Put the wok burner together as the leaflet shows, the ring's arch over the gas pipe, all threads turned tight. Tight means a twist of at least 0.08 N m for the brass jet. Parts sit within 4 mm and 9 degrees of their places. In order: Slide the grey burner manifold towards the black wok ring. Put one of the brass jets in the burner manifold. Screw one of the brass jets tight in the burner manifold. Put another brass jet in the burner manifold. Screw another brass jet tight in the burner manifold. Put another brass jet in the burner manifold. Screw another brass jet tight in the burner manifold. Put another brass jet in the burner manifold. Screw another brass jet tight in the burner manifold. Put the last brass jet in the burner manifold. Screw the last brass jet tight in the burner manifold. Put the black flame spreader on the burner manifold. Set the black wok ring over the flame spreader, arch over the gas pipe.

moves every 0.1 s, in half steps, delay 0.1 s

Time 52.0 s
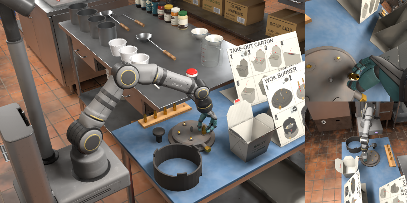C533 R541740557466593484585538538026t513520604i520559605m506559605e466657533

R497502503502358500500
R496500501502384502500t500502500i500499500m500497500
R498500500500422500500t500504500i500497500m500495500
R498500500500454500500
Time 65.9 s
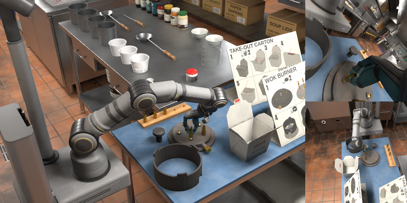C533 R527735550498600497418500557007t514529605i521548606m506549605e481665512

R500510500
R498508502t502511496i498492498m500499500
Rt502512496
Rt502513495m500498500
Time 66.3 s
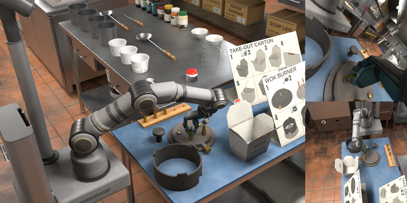C533 R527737550498600497418500557007t514528605i521547606m505548604e482666512

Rt502513496i497492497
hold
Rm500499500
R500504502
R500500502
R498494502
R499490504500500498500
R497486507
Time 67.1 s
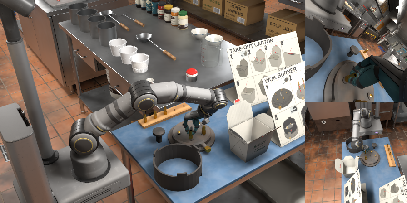C533 R527736550498600496418500557007t513528605i520548606m505548605e482666512

R497486507
R497488507500500498500
hold
hold
